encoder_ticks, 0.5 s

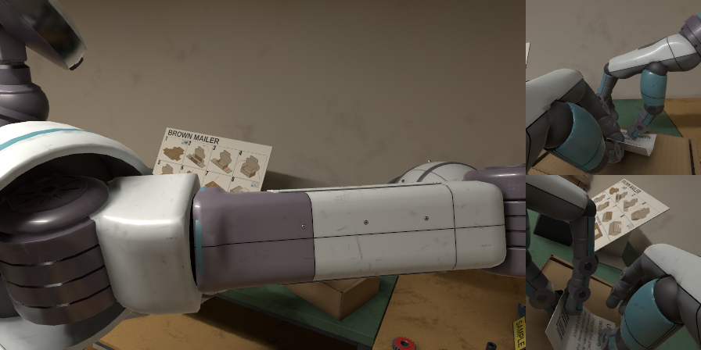R joints -55 129 63 93 147 -32 -69, 761 -152 943, 8 26 -96, 28 92 27, 30, tips 22 34 153, 30 84 155, 6 84 155. L joints 52 5 -53 116 -32 -85 83, 687 -153 950, 59 -32 -74, -78 -46 -42, 0, tips 21 -49 153, 29 -64 154, 6 -62 154. Torso joints 448. Base. Camera -109 -596 1470, 74 58 -34, 62 -78 3
1417,3516,2762,3112,3717,1681,1265,30,22,34,153,30,84,155,6,84,155,2639,2103,1446,3367,1679,1084,2997,0,21,-49,153,29,-64,154,6,-62,154,448,0,0,2048

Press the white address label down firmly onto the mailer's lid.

1400,3515,2771,3107,3724,1683,1249,38,20,25,154,30,84,155,6,83,155,2641,2102,1446,3365,1681,1084,2997,18,21,-36,153,29,-77,155,6,-75,154,448,0,0,2048
